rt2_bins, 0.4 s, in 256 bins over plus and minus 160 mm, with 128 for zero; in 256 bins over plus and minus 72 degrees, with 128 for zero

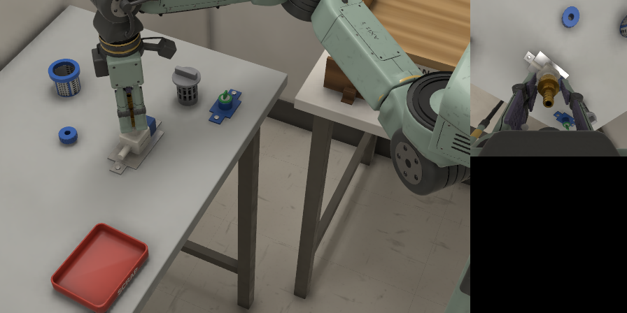R 719 129 938, 0 0 -100, 70 -72 0, 44. Camera 107 800 1820, 34 -57 -75, -86 -52 0

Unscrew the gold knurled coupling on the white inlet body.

0 128 128 128 128 128 78 161
